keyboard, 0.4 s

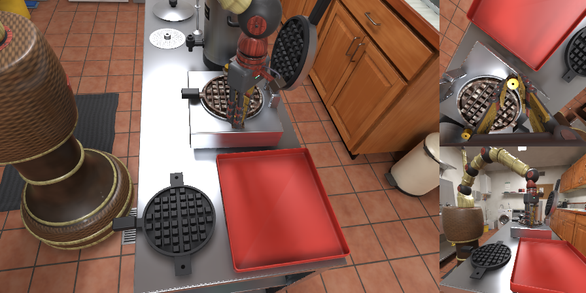R 94 518 481, 0 100 1, -67 1 -74, 26. Camera 1445, 6 81 59, 100 -8 0

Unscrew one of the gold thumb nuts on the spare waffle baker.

> s1 q2 z10
